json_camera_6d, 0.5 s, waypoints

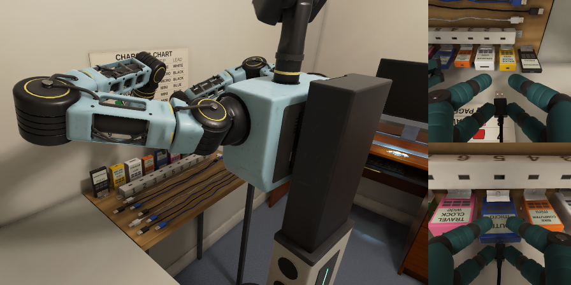R -201 20 1064, -38 73 57, -63 25 -73, 13, tips 19 -15 131, 19 15 131, -19 12 129, -19 -11 130. L -247 -39 826, -35 70 62, -66 29 -69, 17, tips 19 17 131, 19 -16 131, -19 -12 130, -19 15 131. Base. Camera 579, 5 -91 -42
{"right": {"position": [-0.201, 0.020, 1.064], "rotation": [0.677, 0.640, -0.364, -0.632, 0.250, -0.734], "gripper": 0.013, "thumb": [0.019, -0.015, 0.131], "index": [0.019, 0.015, 0.131], "middle": [-0.019, 0.012, 0.129], "ring": [-0.019, -0.011, 0.130]}, "left": {"position": [-0.247, -0.039, 0.826], "rotation": [0.665, 0.651, -0.366, -0.662, 0.286, -0.693], "gripper": 0.017, "thumb": [0.019, 0.017, 0.131], "index": [0.019, -0.016, 0.131], "middle": [-0.019, -0.012, 0.130], "ring": [-0.019, 0.015, 0.131]}, "base": [0.000, 0.000, 0.000]}

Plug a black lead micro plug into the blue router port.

{"right": {"position": [-0.202, 0.025, 1.064], "rotation": [0.678, 0.638, -0.366, -0.631, 0.250, -0.734], "gripper": 0.014, "thumb": [0.019, -0.014, 0.131], "index": [0.019, 0.014, 0.131], "middle": [-0.019, -0.001, 0.123], "ring": [-0.019, 0.001, 0.125]}, "left": {"position": [-0.247, -0.039, 0.826], "rotation": [0.665, 0.651, -0.366, -0.662, 0.286, -0.693], "gripper": 0.017, "thumb": [0.019, 0.016, 0.131], "index": [0.019, -0.016, 0.131], "middle": [-0.019, 0.000, 0.125], "ring": [-0.019, 0.002, 0.126]}, "base": [0.000, 0.000, 0.000]}
